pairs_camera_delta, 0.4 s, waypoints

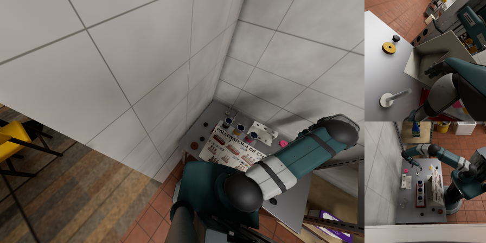R 657 173 776, -6 43 90, -81 51 -30, 96, tips 15 -12 123, 24 105 124, 6 106 125. Base. Camera 931, 0 -51 -86

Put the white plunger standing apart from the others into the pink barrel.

position x=+10 y=+10 z=-4 rotation rx=+0.1 ry=+0.8 rz=+1.2 grip=-35 thumb thumb_x=+0 thumb_y=+23 thumb_z=+2 index index_x=+0 index_y=-22 index_z=+2 middle middle_x=+0 middle_y=-21 middle_z=+0 | base forward=+0 left=+0 turn_left=+0.0
